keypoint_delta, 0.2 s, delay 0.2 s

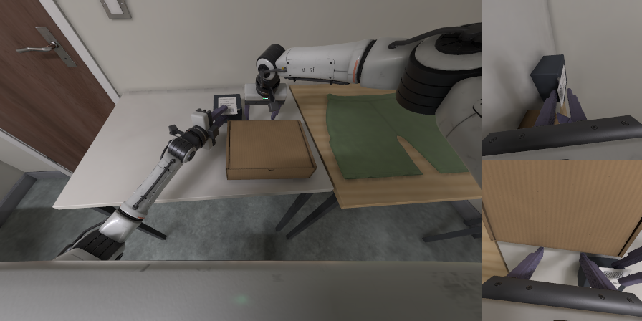R 78 427 519, 0 94 34, -100 0 -1, 92. L -66 408 526, 40 18 90, -1 -98 21, 26. Base. Head 0 54. Camera 488, 0 81 58, 100 0 0

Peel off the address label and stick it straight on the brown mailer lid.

R500500500 L500500500501526494500475505 B500500500 E499499
